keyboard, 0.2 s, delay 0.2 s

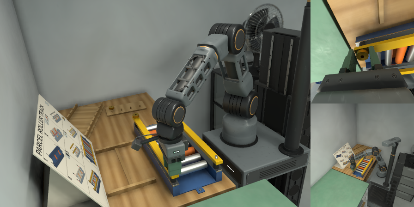R 12 515 654, 0 100 1, -27 -1 96, 35. Base. Camera 616, -3 42 91, 100 8 0

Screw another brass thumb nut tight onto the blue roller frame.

> x35
